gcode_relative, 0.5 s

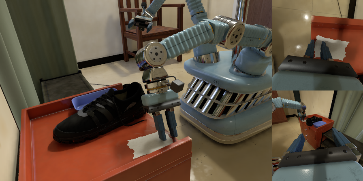R 481 -229 631, 66 73 -16, 74 -62 25, 94. L 714 392 423, 4 42 -91, 100 -10 0, 24. Camera 962 767 779, -36 -83 -43, -90 43 -8

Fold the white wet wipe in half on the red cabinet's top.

T2 G91 G1 X0.0 Y0.1 Z-0.6 A0.1 B-0.2 C0.1 S18.6
